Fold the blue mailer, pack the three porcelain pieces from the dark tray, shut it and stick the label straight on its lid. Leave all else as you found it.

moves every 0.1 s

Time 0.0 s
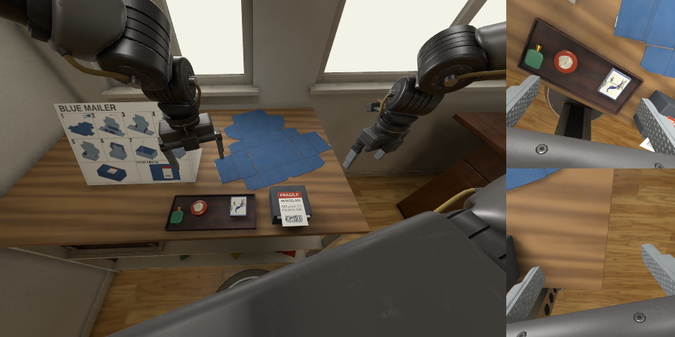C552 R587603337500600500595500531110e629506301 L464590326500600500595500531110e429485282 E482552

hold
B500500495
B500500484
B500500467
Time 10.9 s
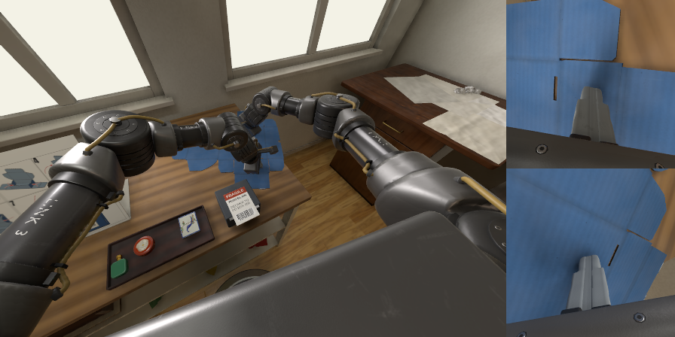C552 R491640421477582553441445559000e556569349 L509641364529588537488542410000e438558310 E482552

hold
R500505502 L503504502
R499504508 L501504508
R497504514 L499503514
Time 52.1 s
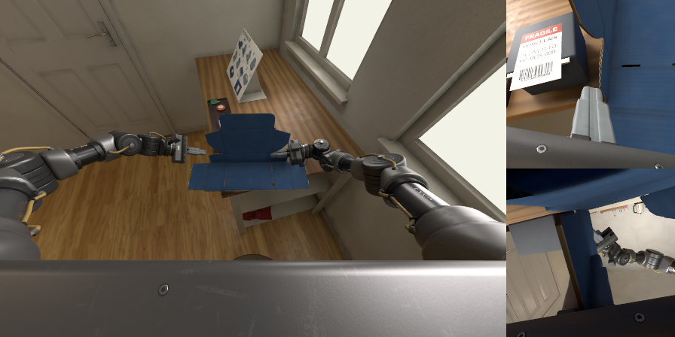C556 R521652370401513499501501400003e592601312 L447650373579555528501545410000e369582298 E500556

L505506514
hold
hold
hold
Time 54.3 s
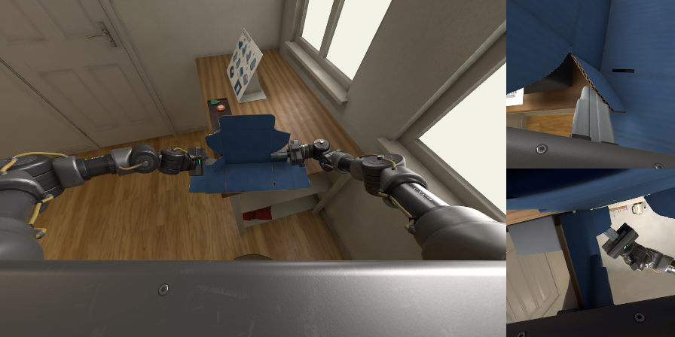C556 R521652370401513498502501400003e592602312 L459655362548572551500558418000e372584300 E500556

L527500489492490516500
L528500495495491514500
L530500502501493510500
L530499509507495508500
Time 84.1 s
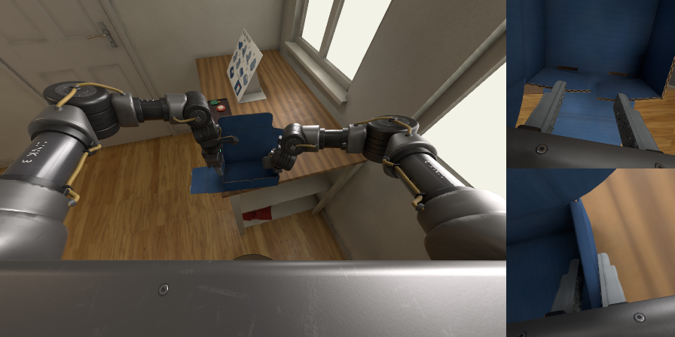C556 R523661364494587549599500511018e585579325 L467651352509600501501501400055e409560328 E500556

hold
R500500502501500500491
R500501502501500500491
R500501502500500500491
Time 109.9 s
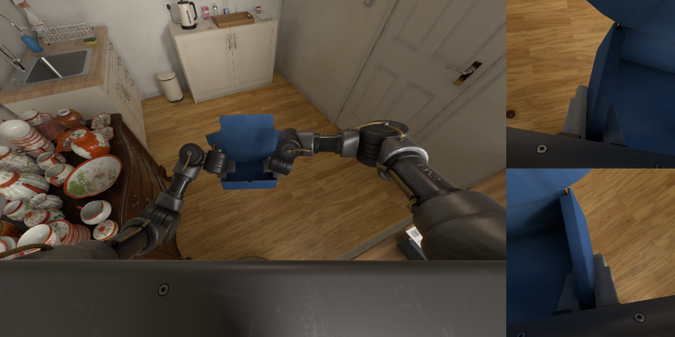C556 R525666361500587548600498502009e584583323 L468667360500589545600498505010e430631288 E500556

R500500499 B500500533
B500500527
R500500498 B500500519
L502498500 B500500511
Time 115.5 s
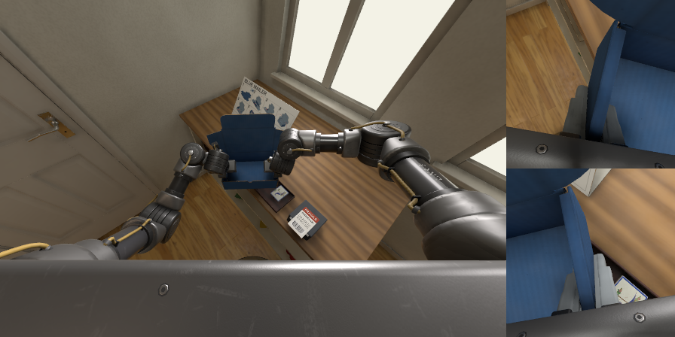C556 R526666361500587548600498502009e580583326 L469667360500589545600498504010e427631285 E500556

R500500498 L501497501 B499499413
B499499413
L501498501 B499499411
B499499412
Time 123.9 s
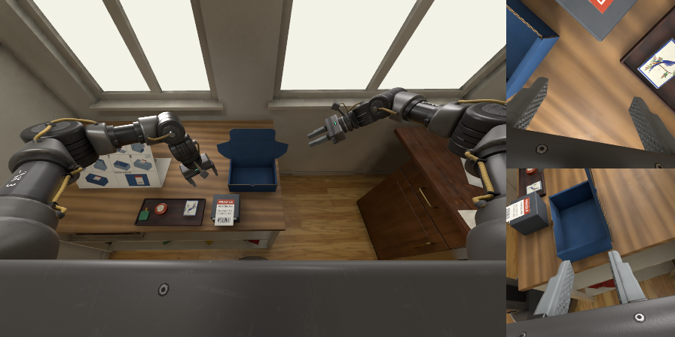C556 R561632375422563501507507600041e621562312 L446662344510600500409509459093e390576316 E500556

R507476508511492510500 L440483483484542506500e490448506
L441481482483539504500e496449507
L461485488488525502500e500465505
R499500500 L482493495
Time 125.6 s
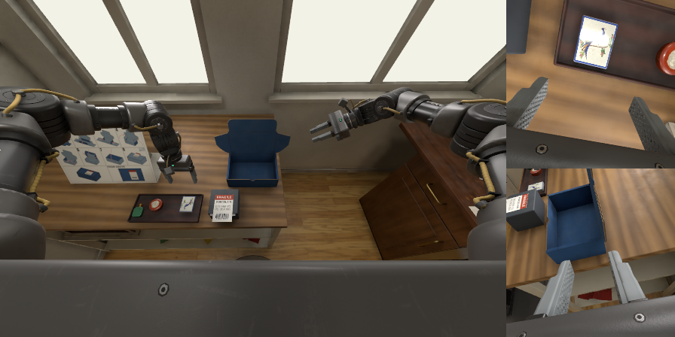C556 R562629377418557501502500600041e622560311 L427657338500598479400500501093e387557319 E500556

R500505499e502507500
L500500500
hold
hold
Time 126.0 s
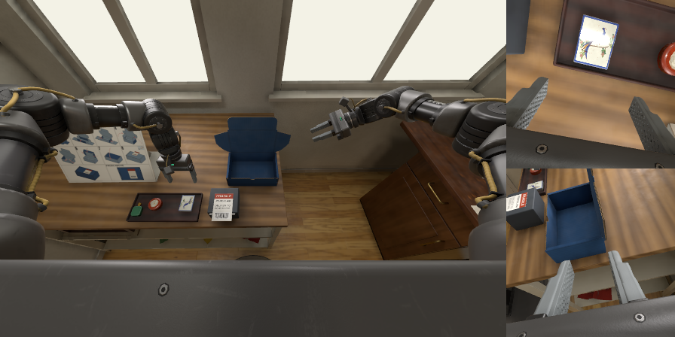C556 R562628377418557502502500600041e622560311 L427656338500598479400500501093e387557319 E500556

hold
L500511486500500500495
L501521473
L501529463
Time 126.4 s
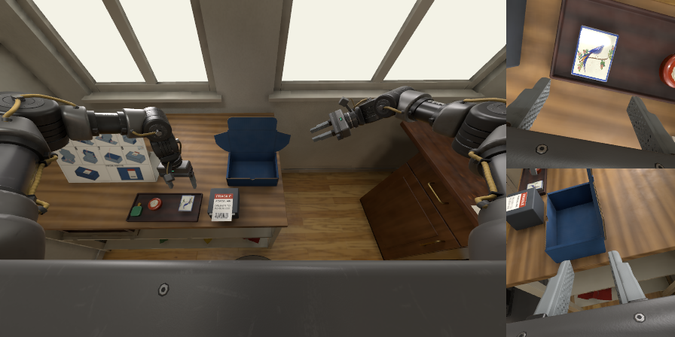C556 R562628376418557501502500600041e622560311 L427661332500598479400500501088e385560317 E500556

L501529465500501500495
L501529473
L500528483500500500495
L500525493
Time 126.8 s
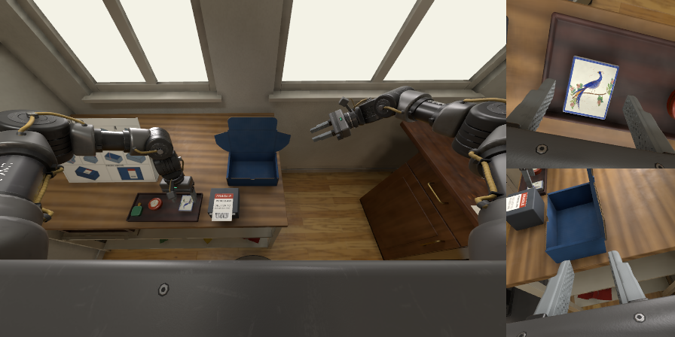C556 R562628376418557501502500600041e622560311 L427672323499598479400500502078e384568315 E500556

L500521497500500500500
L500516499
L500513499
hold
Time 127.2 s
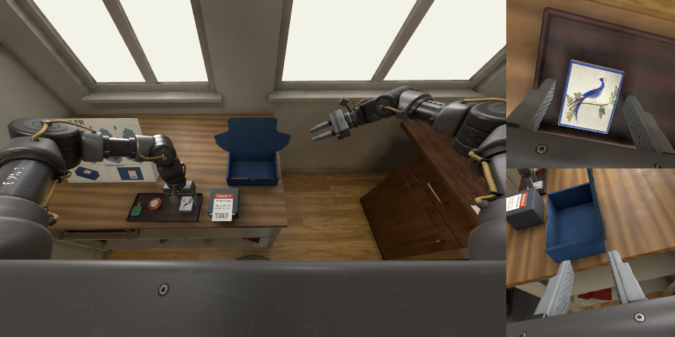C556 R562628376418557501502500600041e622560311 L427679322500598479400500502078e385573315 E500556

hold
L500500501
L500500500500500500495
L500500500
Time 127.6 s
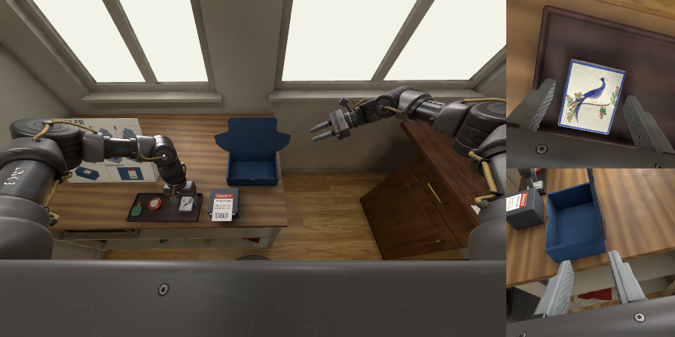C556 R562628376418557501502500600041e622560311 L427679322500598479400500502074e385573315 E500556

hold
L500500500500500500495
hold
L500500500500500500495
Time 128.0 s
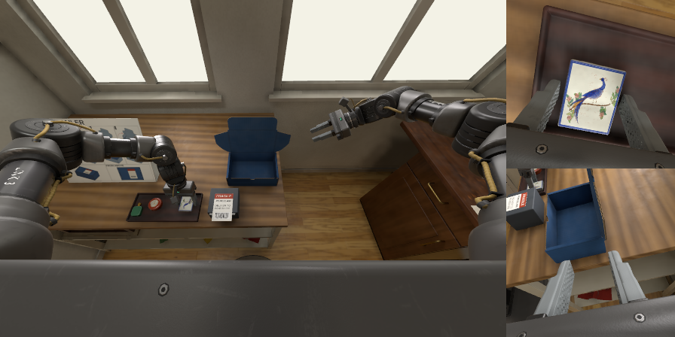C556 R562628376418557501502500600041e622560311 L427679322499598479400500502063e385573315 E500556

hold
L500500500500500500495
hold
L500500500500500500495
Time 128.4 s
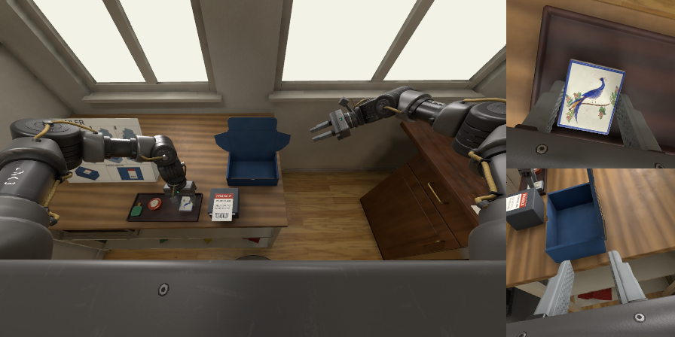C556 R562628376418557501502500600041e622560311 L427679322499598479400500502058e385573315 E500556

hold
L500500500500500500495
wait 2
L500494500
L500484500
L500474500
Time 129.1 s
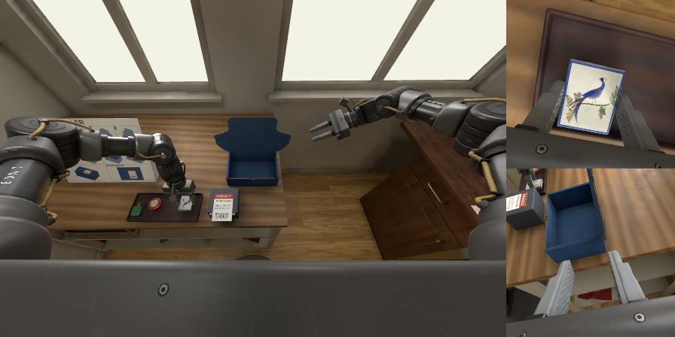C556 R562628376418557501502500600041e622560311 L427675322500598479400500502058e385572314 E500556

L500469500
L500475499
hold
L500497500
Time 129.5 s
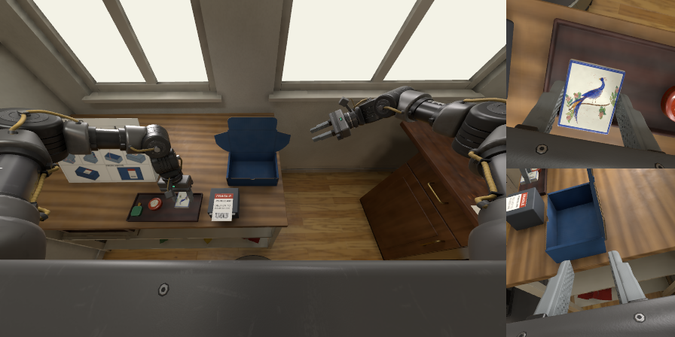C556 R562628377418557501502500600041e622560311 L427667322500598479400500502058e382566314 E500556

hold
hold
L502474500500499500500e497482501
L507451502500496500500e496468502
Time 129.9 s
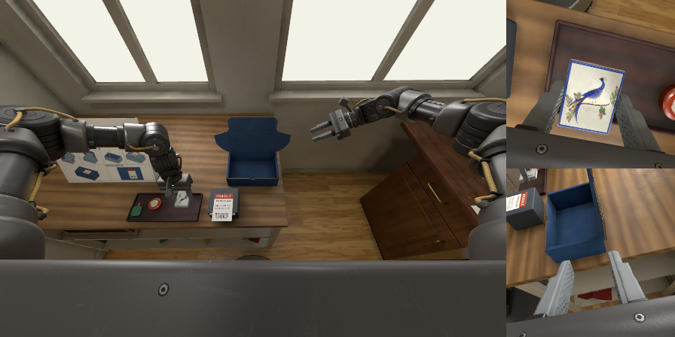C556 R562628376418557501502500600041e622561311 L428662322500598479400500501058e382565314 E500556

L526448510500487500500e506470508
L545466517500477500500e522485516
L559486523499471500500e536500522
L565495527500468500500e540506521
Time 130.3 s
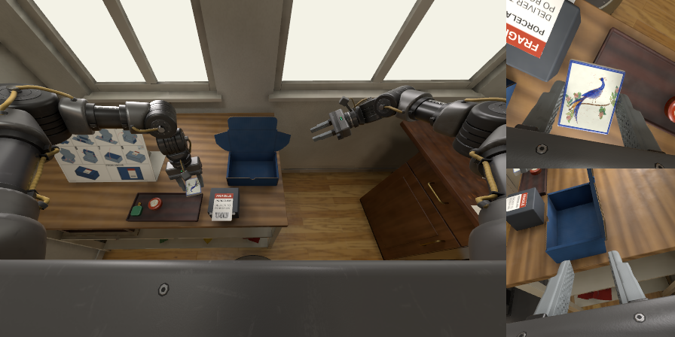C556 R562627377418557502502500600041e623560312 L442650328505598480403500476058e388557320 E500556

L566502526500466500500e545512521
L566502525500466500500
L566501526500466500500
L565502526501467500500
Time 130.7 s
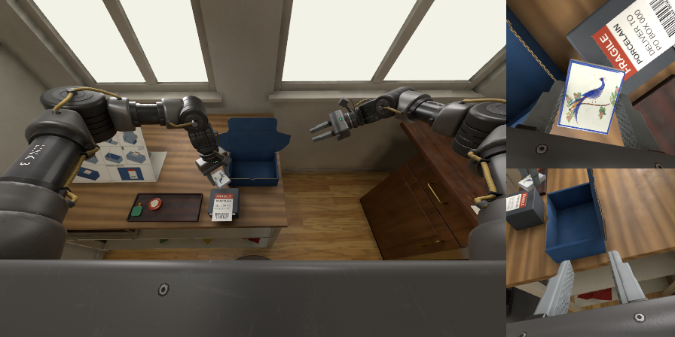C556 R562628376418557501502500600041e622561312 L470652339514598484427499432058e407562327 E500556

L565502527501466500500
L564502526501467500500
L564502527501466499500
L564501527501466500500
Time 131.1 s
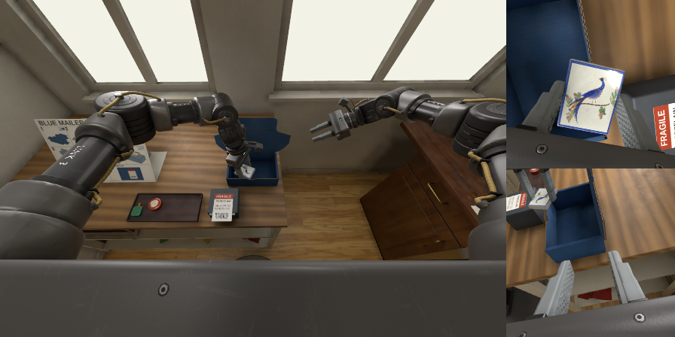C556 R562628376418557501502500600041e622561311 L495653349519598492464500407058e427567330 E500556

L563502526500467500500
L560501525500469500500
L540501517501479500500
L517500508
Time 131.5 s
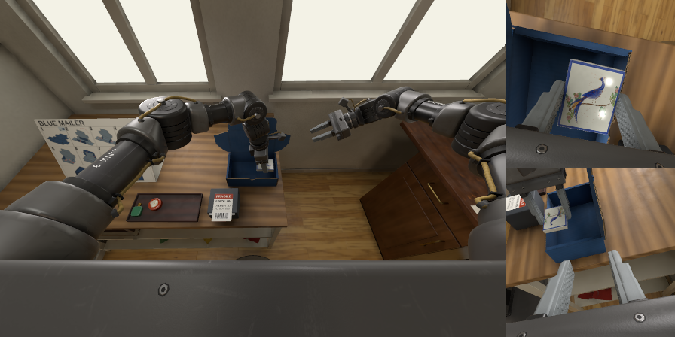C556 R562628376418557501502500600041e621561311 L514653357520598499498499400058e448570329 E500556

L500499502501498500500
L497499500
hold
hold
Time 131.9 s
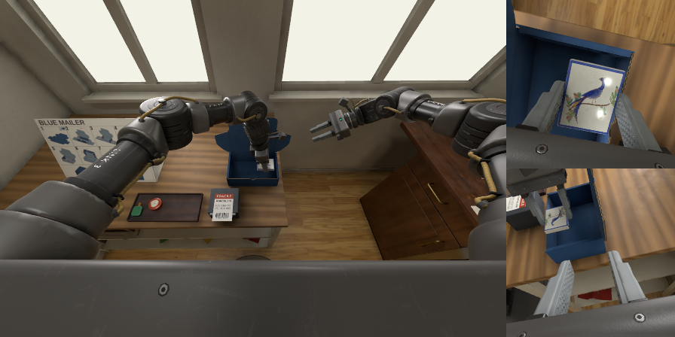C556 R562628376418557501502500600041e623561311 L515653357521598499498500400058e450570329 E500556

hold
L500514507
L499529512
L498539511
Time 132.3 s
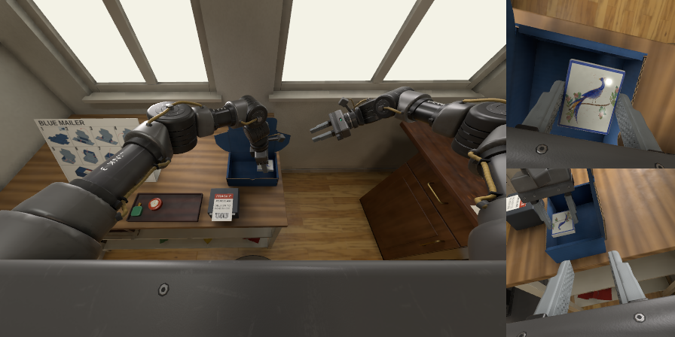C556 R562628376418557501502500600041e622561312 L515658360521598499498499400058e452572328 E500556

L500538506
L500535502501499500500
L500533499
L500527499
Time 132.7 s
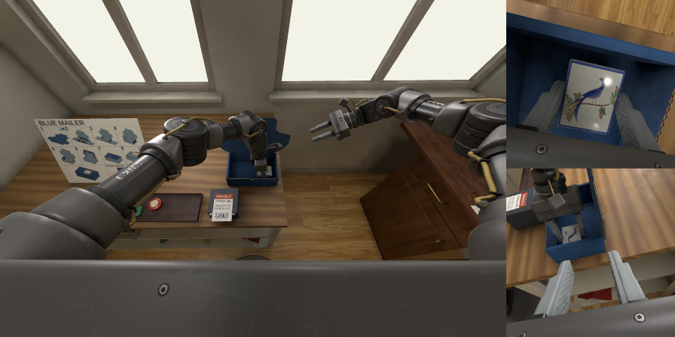C556 R562628376418557501502500600041e622561311 L515674361521598499499500400058e458581324 E500556

L500520499
L500513501
L500511499
L500505500
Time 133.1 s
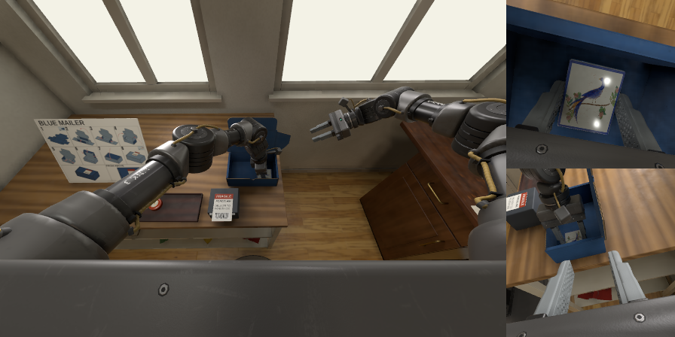C556 R562628376418557501502500600041e622561311 L515679361521598500499500400058e462584321 E500556

L500502500500500500512
hold
hold
hold
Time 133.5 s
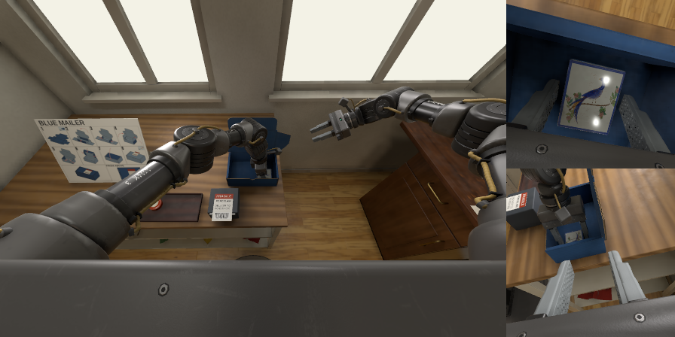C556 R562628376418557501502500600041e622561311 L515680361521598500499500400070e463585321 E500556

hold
hold
L499498500
L499492500
L500485500
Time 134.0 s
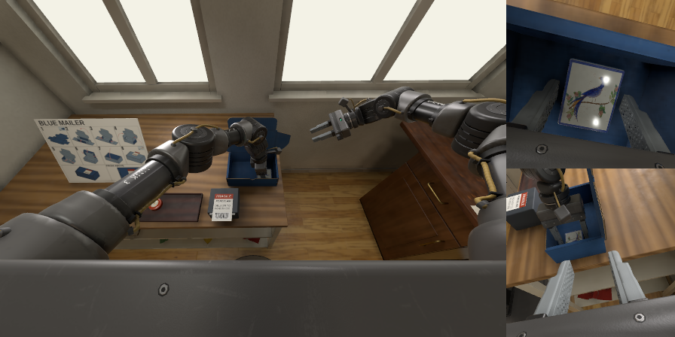C556 R562628376418557501502500600041e622561311 L515678361521598500499500400070e462584322 E500556

L500481500
L499477499e486484510
L498460495e476474514
L493443490500500500522
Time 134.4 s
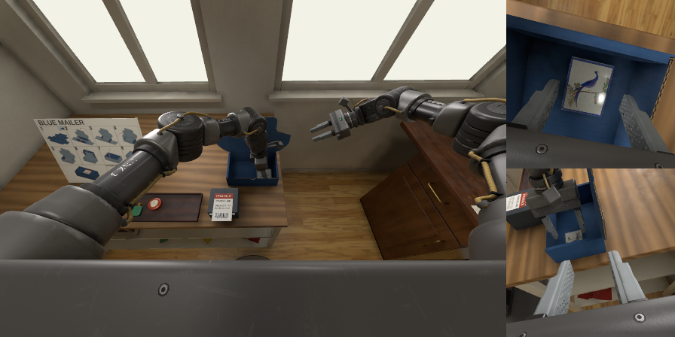C556 R562628376418557501502500600041e622561311 L514666360521598500499500400070e456578325 E500556

L474445485
L452461480
L435481479
L429494479e422500495
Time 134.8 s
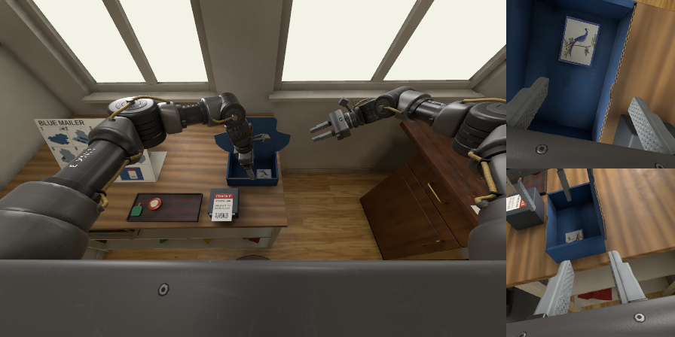C556 R562628376418557501502500600041e622561311 L496652353521598501499501400092e432570330 E500556

L426502479499499500500e423500489
L426503479
L426503479499499500500
L427503479
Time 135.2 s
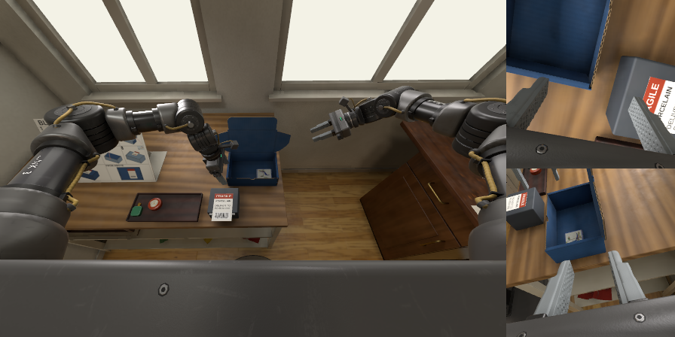C556 R562628376418557501502500600041e622560311 L468653345521598501500500400092e402570324 E500556

L426503479
L426502479
L427502479500499500500
L428502479e445490457
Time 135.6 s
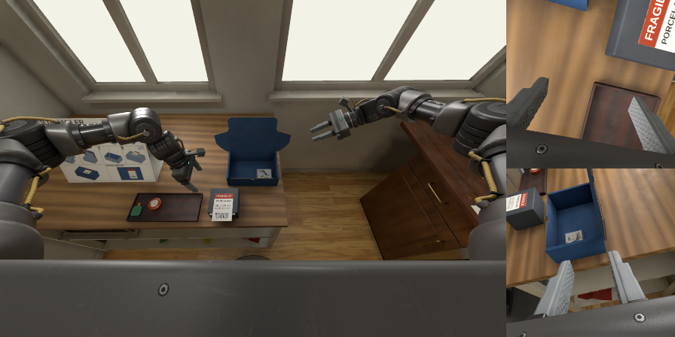C556 R562628376418557501502500600041e622560311 L440654337521598501501501400092e378570310 E500556

L428503479
L427502480
L427503479499499500500
L427502480
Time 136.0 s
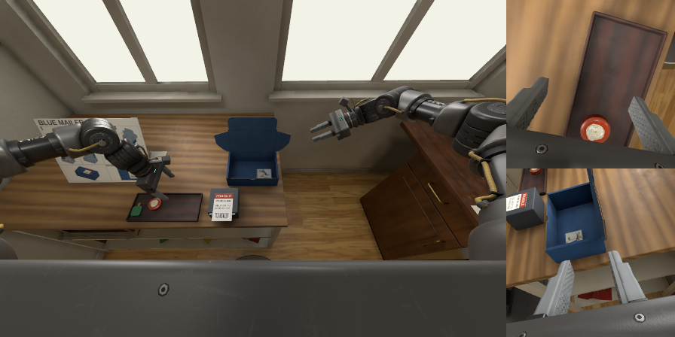C556 R562628376418557501502500600041e622560311 L412655329521598500502500400092e359566291 E500556

L427502480
L428502480
L428502479500499501500
L427502479
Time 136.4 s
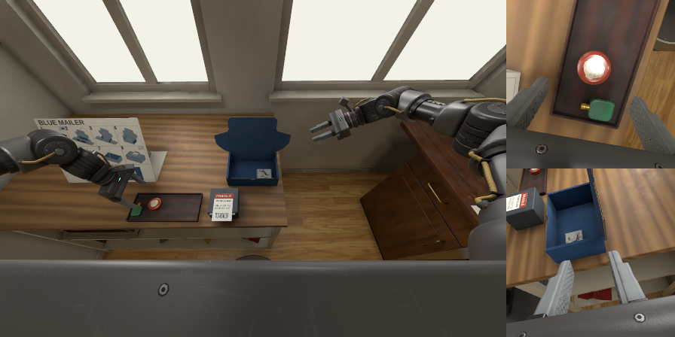C556 R562628376418557501502500600041e622560311 L384655322521598500503500400092e348562273 E500556

L427502480
L432502481
L456501487
L480500494
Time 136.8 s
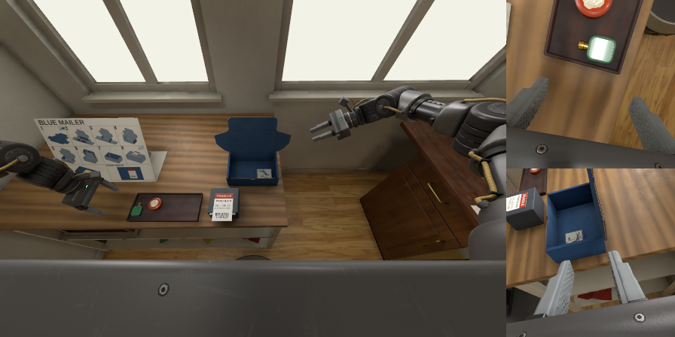C556 R562628377418557502502500600041e623560312 L362656316521598500503500400092e344560262 E500556

hold
hold
hold
hold
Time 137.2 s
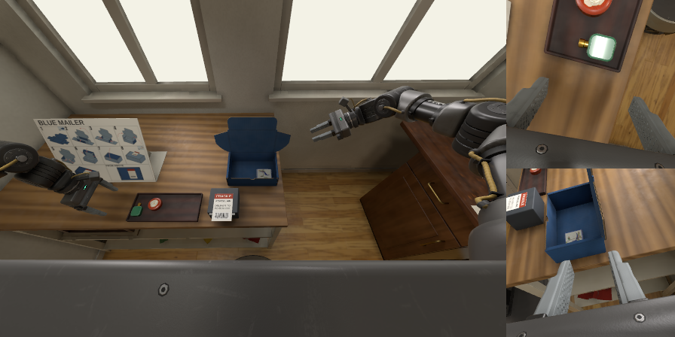C556 R562628376418557501502500600041e622560311 L361656316521598500503500400092e344559261 E500556

hold
L514512502500500500495e502503508
L528524503500501500500e505507514
L537532504500502500500
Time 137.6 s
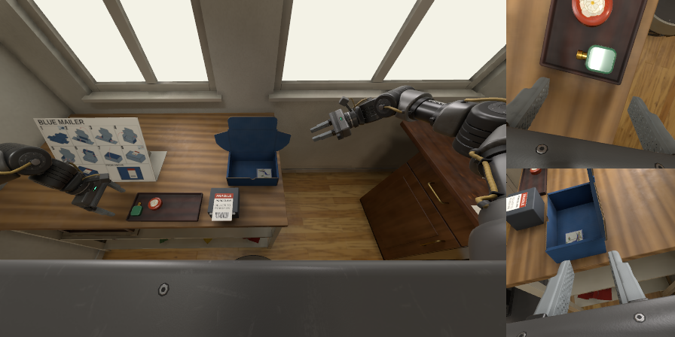C556 R562628377418557502502500600041e622561311 L368662316521598500502500400087e345561264 E500556

L534531503500502500495
L523530501500501500495
L512527500500501500495
L503522500501500500495
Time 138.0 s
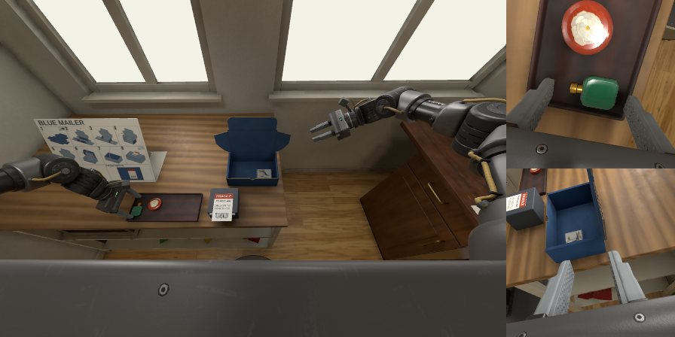C556 R562628376418557501502500600041e622561311 L376673317521598499500499400077e348567270 E500556

L501518500501500500495
L500514499500500500495
L500511500500500500496
L500507500
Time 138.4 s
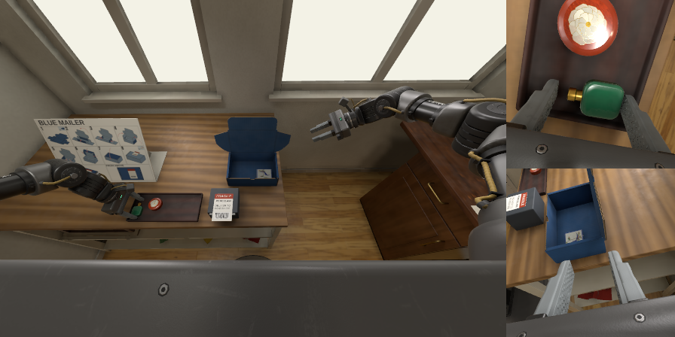C556 R562628376418557501502500600041e622561311 L376679317521598500500500400071e349570272 E500556

hold
hold
L500499500500500500495
hold
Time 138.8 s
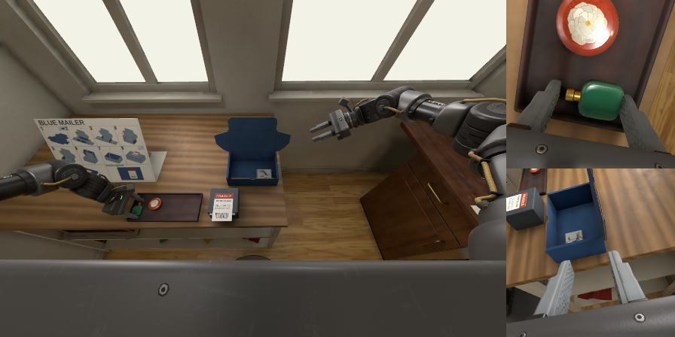C556 R562628376418557501502500600041e622561311 L376679317521598500500500400066e349570272 E500556

L500499500500500500495
hold
L500500500500500500495
hold
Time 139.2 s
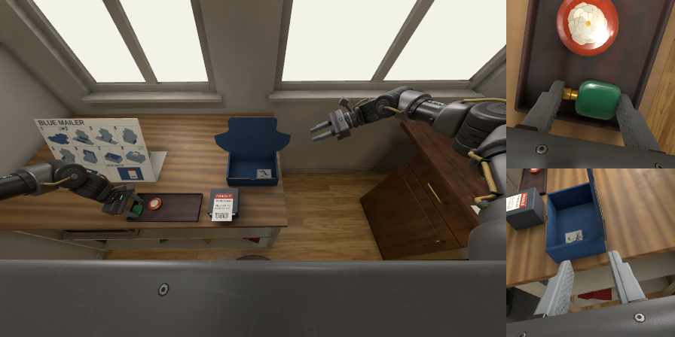C556 R562628376418557501502500600041e622561311 L376679317521598500500500400059e349570272 E500556

L500500500500500500495
hold
L500500500500500500495
hold
L500498500
L500489500
L500479500
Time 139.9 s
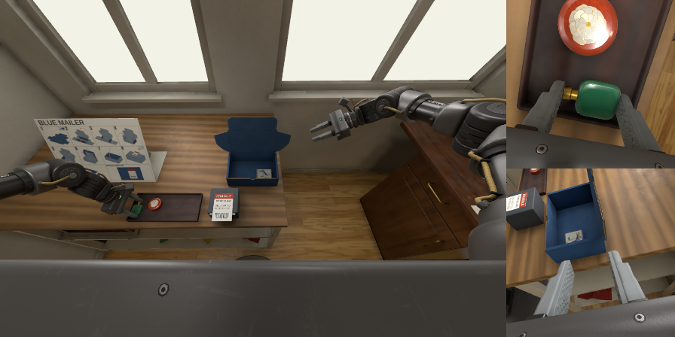C556 R562628376418557501502500600041e622561311 L376676317521598500500500400058e349570271 E500556

L500472500
L500472499
L501481500
L500492500
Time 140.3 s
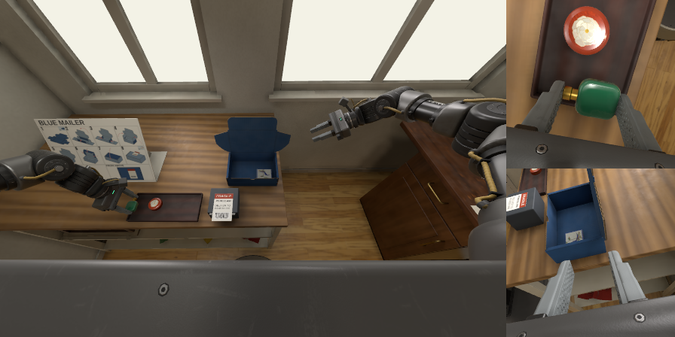C556 R562628377418557501502500600041e622561312 L376668317521598500500500400058e347565268 E500556

hold
hold
hold
L504473501
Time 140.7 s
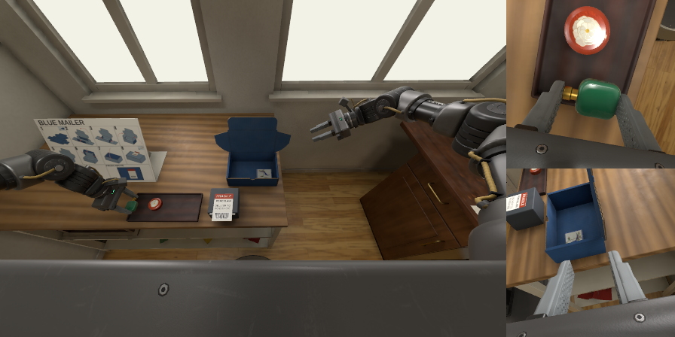C556 R562628376418557501502500600041e622561311 L376667317521598500500500400058e347565268 E500556

L512449504
L532448512e500482506
L552468517
L567487523
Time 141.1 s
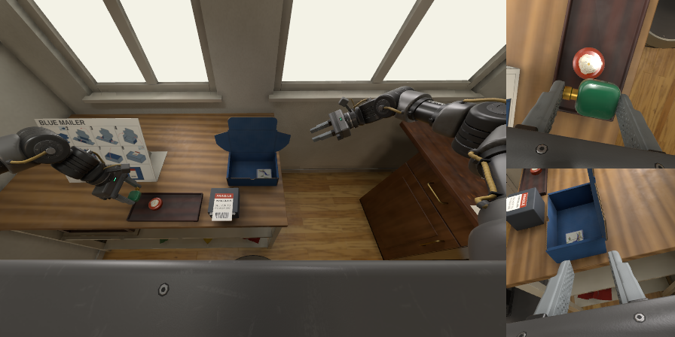C556 R562628377418557502502500600041e622561312 L390651322521598500500500400058e347560271 E500556

L570497525
L571501525
L571501524e535510554
L571501523e540508554
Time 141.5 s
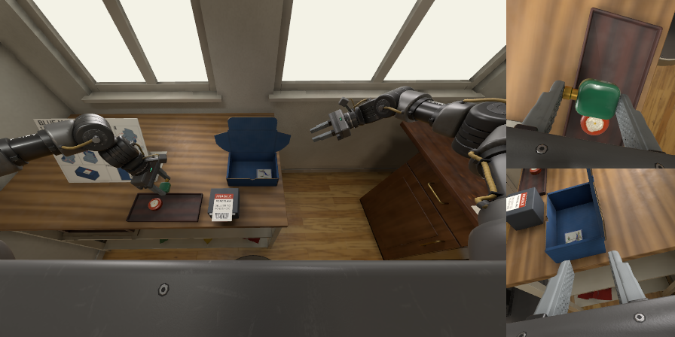C556 R562628376418557501502500600041e622560311 L417651331521598500500500400058e358564290 E500556

L571501524500501500500
L571501525
L570501525
L570502524
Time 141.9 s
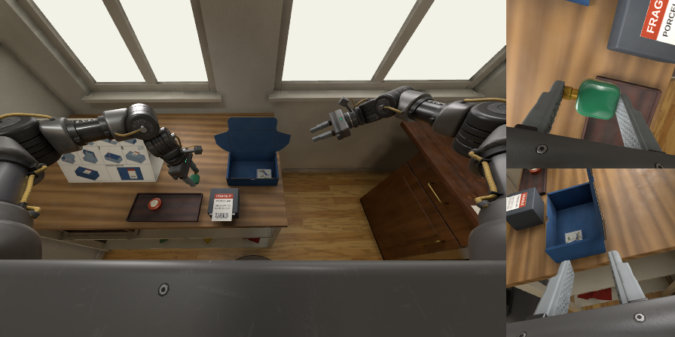C556 R562628376418557501502500600041e622560311 L444652340520598499499499400058e377567310 E500556

L570501523
L570501523e563504534
L571501524501501499500e565501530
L570501524
